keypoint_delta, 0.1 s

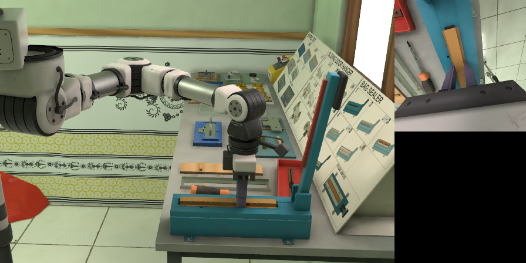R 106 527 954, 0 100 0, -4 0 -100, 20. Base. Camera 1423, 0 36 93, 100 -1 0

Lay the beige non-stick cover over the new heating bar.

R500501500500500511500500489 B500500500
